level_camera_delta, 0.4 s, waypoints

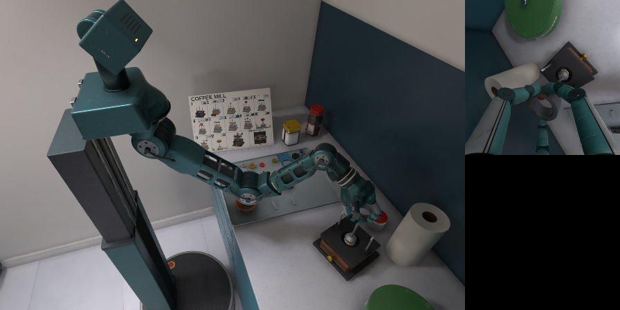R 374 726 486, 42 90 -13, -60 38 70, 44, tips 0 -13 152, 12 7 153, -56 32 154. Base. Camera 991, -3 68 73, 100 4 0

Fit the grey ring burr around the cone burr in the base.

R501611505499500502485t500502499i495498498m513492500 B500500500
